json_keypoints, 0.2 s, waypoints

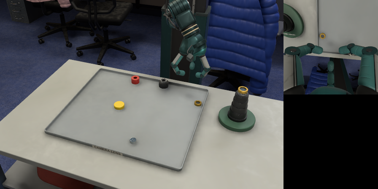R 411 145 130, 0 1 -100, -41 -91 -1, 47, tips 0 -32 136, 28 16 137, -28 16 137. Base. Camera 1368 308 755, -75 -28 -60, -34 94 -1
{"arm": {"points": [410.5, 144.1, 250.2, 424.3, 175.3, 130.4, 396.7, 114.3, 130.0], "thumb": [0.0, -31.6, 136.3], "index": [27.6, 15.9, 136.5], "middle": [-27.5, 15.9, 136.5]}, "base": [0.0, 0.0, 0.000]}

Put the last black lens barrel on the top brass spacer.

{"arm": {"points": [386.9, 97.0, 229.1, 402.6, 126.3, 109.0, 370.1, 67.6, 109.2], "thumb": [0.0, -31.8, 136.4], "index": [27.8, 15.8, 136.4], "middle": [-27.8, 15.7, 136.4]}}
